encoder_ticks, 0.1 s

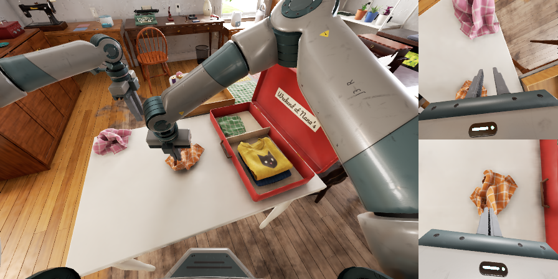R joints 109 -6 -116 106 -89 62 110, 491 124 82, 19 0 -98, 0 -100 0, 2. L joints 94 46 -91 90 96 -89 -45, 658 295 154, 0 -7 -100, 100 0 0, 29. Torso joints 642. Base. Head 0 48. Camera 135 2 585, 67 0 -75, 0 -100 0
3294,1984,729,3255,1033,2757,3297,2,3119,2571,1017,3077,3136,1030,1533,29,642,0,0,2048,2048,2594

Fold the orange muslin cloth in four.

3276,1950,699,3309,950,2744,3409,4,3108,2559,1015,3068,3128,1041,1533,29,642,0,0,2048,2047,2594
